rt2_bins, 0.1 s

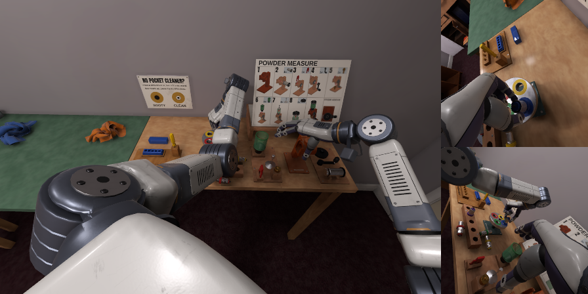R 577 149 1056, 0 34 -94, -1 94 34, 96, tips 15 -12 123, 21 106 124, 4 106 125, -13 107 122, -28 104 102. L 579 477 946, 16 -12 -98, 79 -58 20, 13, tips 15 -27 124, 15 -66 126, 6 -43 74, -10 -40 66, -21 -39 60. Base. Head 42 47. Camera 109 54 1485, 51 46 -73, 67 -74 0

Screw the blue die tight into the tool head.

0 128 128 128 128 128 128 0 128 128 128 128 128 128 128 128 128 128 128 128 128 128 128 128 128 128 128 128 113 255 128 124 127 129 133 127 128 128 127 128 128 127 128 128 127 128 128 128 128 128
